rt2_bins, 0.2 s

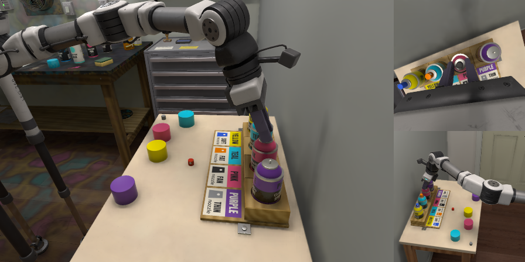R 918 -317 984, 36 -14 -92, -35 -94 0, 27. Camera 766 -722 1248, 3 85 -52, 100 -6 -6

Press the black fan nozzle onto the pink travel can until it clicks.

0 128 128 128 128 128 128 185
